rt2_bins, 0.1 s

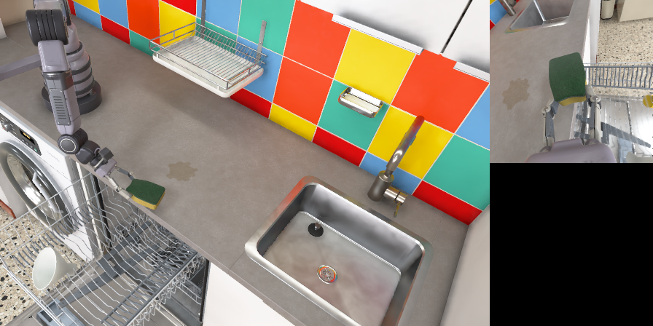R 533 -191 995, 75 27 -60, 32 -95 -1, 43. Camera 1111 -624 1806, -34 63 -70, 81 58 13

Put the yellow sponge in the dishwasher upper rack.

0 127 110 122 129 126 121 139
